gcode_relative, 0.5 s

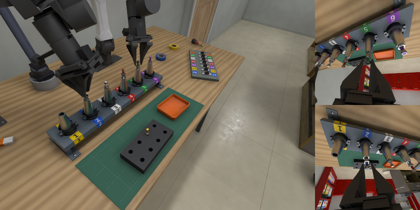R 331 -46 153, 39 16 -91, -36 93 1, 20. L 351 193 152, 33 -27 -90, 64 77 0, 21. Camera 686 -269 472, -32 65 -69, 85 52 9

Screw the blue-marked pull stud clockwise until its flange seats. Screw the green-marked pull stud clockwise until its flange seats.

T1 G91 G1 X-0.3 Y-3.2 Z-0.4 A-0.1 B0.0 C63.1 S20.4
T2 G91 G1 X-1.2 Y-1.2 Z1.2 A-0.3 B0.1 C63.6 S20.5
